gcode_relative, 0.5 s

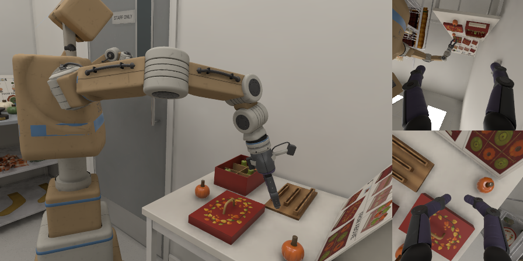R 506 -543 108, 33 -17 -93, -48 -88 -1, 25, tips 0 -21 146, 0 20 146. L 333 263 367, 23 -91 -35, 91 32 -26, 126, tips 0 75 146, 0 -74 147. Base. Camera 45 -1024 450, 40 88 -25, 91 -40 5

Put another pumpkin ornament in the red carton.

T1 G91 G1 X-11.1 Y-85.0 Z-4.9 A-2.7 B-4.5 C-7.1 S24.8
T2 G91 G1 X-0.3 Y-0.8 Z0.1
